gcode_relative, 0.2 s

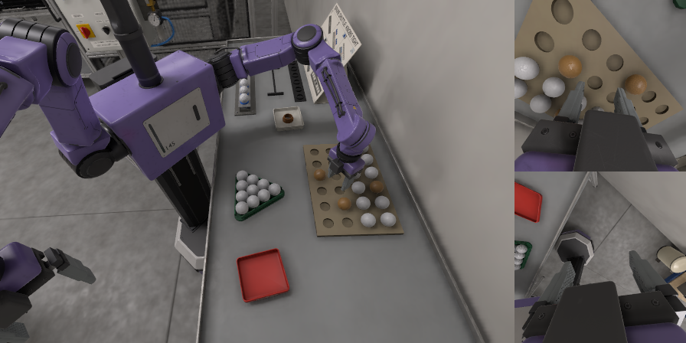R 407 -421 1225, 0 0 -100, 0 -100 0, 94. L 564 245 956, -1 -1 -100, -96 27 0, 52. Base. Camera 704 -244 1623, -44 41 -80, 74 67 -7

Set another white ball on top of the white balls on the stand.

T2 G91 G1 X25.9 Y23.6 Z-2.8 A0.0 B0.0 C6.0 S51.9
